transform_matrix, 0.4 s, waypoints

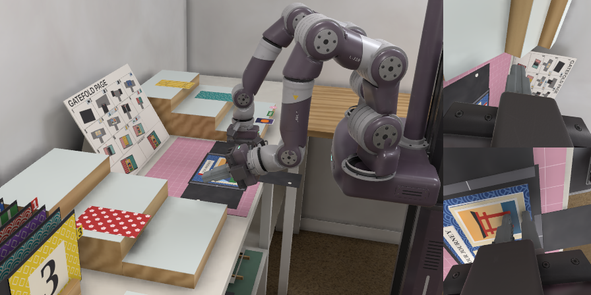R 421 -66 15, -5 0 -100, -100 0 5, 17. L 449 268 129, 90 0 -43, 43 0 90, 0. Base. Camera 161 1339 713, 21 -89 -41, -97 -24 2
right matrix: 0.000 -0.999 -0.052 0.421 -1.000 0.000 -0.001 -0.066 0.001 0.052 -0.999 0.015; gripper: 0.017
left matrix: 0.000 0.427 0.904 0.449 1.000 -0.001 0.000 0.268 0.001 0.904 -0.427 0.129; gripper: 0.000
base: 0.000 0.000 0.000

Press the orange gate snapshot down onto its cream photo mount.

right matrix: 0.000 -0.998 -0.064 0.421 -1.000 0.000 0.000 -0.067 0.000 0.064 -0.998 0.013
left matrix: 0.000 0.427 0.904 0.449 1.000 -0.003 0.001 0.268 0.003 0.904 -0.427 0.129
